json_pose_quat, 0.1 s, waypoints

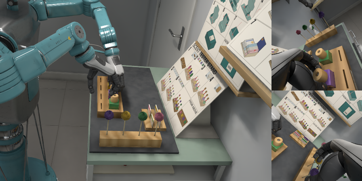R 421 -259 213, 1 0 -100, 100 -3 1, 50, tips 15 14 125, 23 79 125, 7 79 126. L 484 -35 95, 0 1 -100, -50 87 1, 35, tips 14 -21 125, 24 -71 125, 6 -72 125. Base. Camera 375 -1062 715, 17 84 -52, 98 -12 13
{"right": {"position": [0.421, -0.259, 0.213], "rotation": [0.002, 0.717, 0.697, 0.002], "gripper": 0.050, "thumb": [0.015, 0.014, 0.125], "index": [0.023, 0.079, 0.125], "middle": [0.007, 0.079, 0.126]}, "left": {"position": [0.484, -0.035, 0.095], "rotation": [0.001, 0.258, -0.966, -0.003], "gripper": 0.035, "thumb": [0.014, -0.021, 0.125], "index": [0.024, -0.071, 0.125], "middle": [0.006, -0.072, 0.125]}, "base": [0.000, 0.000, 0.000]}

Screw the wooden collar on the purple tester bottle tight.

{"right": {"rotation": [0.002, 0.720, 0.694, 0.000], "thumb": [0.015, 0.013, 0.125], "index": [0.024, 0.079, 0.125]}, "left": {"position": [0.484, -0.037, 0.096], "rotation": [0.001, 0.511, -0.860, -0.004], "gripper": 0.034, "thumb": [0.015, -0.021, 0.125], "index": [0.023, -0.071, 0.125]}}
